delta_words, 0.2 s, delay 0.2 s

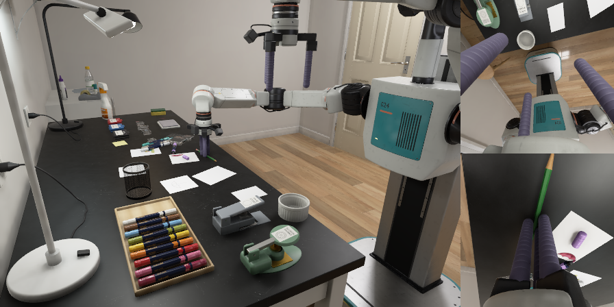R -109 476 1222, 0 100 0, 9 0 -100, 13. L 134 115 809, 0 100 0, -44 0 90, 116. Camera 488, 0 36 93, 100 0 0

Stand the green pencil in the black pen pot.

R right 5 down 3 away 5 ccw 5 close 1 L right 0 tipaway 0
